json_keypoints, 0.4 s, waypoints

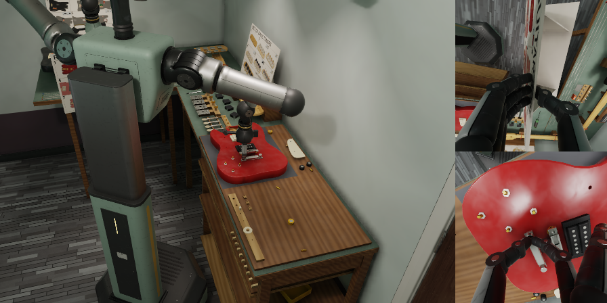R 306 -367 84, 1 0 -100, 95 33 1, 0, tips 0 -8 145, 23 100 131, 0 7 147, -23 100 131. L 433 414 402, 5 5 -100, 72 69 8, 0, tips 0 9 144, 23 -6 146, 0 -6 146, -23 -6 146. Base. Camera -1059 -747 1122, 77 26 -59, 33 -94 2
{"right": {"points": [304.7, -366.9, 203.9, 296.2, -370.5, 83.9, 315.1, -364.0, 84.0], "thumb": [0.0, -7.9, 144.9], "index": [23.0, 100.3, 131.4], "middle": [0.0, 6.5, 147.3], "ring": [-23.0, 100.3, 131.4]}, "left": {"points": [426.7, 407.3, 521.2, 440.5, 420.5, 402.3, 426.2, 406.6, 400.8], "thumb": [0.0, 9.1, 143.8], "index": [23.0, -6.0, 145.7], "middle": [0.0, -6.1, 145.7], "ring": [-23.0, -6.0, 145.6]}, "base": [0.0, 0.0, 0.000]}

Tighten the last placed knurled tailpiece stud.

{"right": {"points": [304.2, -367.9, 201.6, 296.9, -362.5, 81.5, 313.4, -373.7, 81.7], "thumb": [0.0, -5.6, 144.5], "index": [23.0, 100.7, 131.1], "middle": [0.0, 2.9, 145.3], "ring": [-23.0, 100.7, 131.1]}, "left": {"points": [426.5, 407.3, 522.1, 440.6, 420.5, 403.2, 426.3, 406.7, 401.6], "thumb": [0.0, -12.7, 130.9], "index": [23.0, 8.5, 138.2], "middle": [0.0, 8.9, 137.7], "ring": [-23.0, 8.1, 138.5]}, "base": [-0.1, 0.0, 0.000]}
